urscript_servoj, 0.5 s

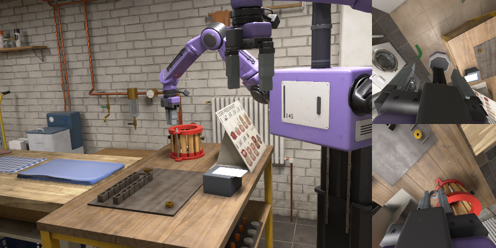R joints 147 17 -63 97 45 -66 -69, 302 -641 207, 0 0 -100, 15 -99 0, 23. L joints 149 22 39 70 4 -117 65, 536 210 436, 0 0 -100, 0 -100 0, 94. Torso joints 828. Base. Camera 1006 773 494, -48 -86 -19, -87 49 -6
servoj([2.5624, 0.3049, -1.1027, 1.6853, 0.7888, -1.1491, -1.2033]) # right
rq_move(193) # right
servoj([2.6063, 0.3836, 0.6890, 1.2241, 0.0746, -2.0464, 1.1310]) # left
rq_move(0) # left
set_torso([0.828])
set_base([0.000, 0.000, 0.0000])

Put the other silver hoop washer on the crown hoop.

servoj([2.6063, 0.3627, -1.1851, 1.6575, 0.7606, -1.1703, -1.2631]) # right
rq_move(254) # right
servoj([2.6067, 0.3829, 0.6889, 1.2227, 0.0755, -2.0480, 1.1315]) # left
set_base([0.000, 0.000, -0.0002])
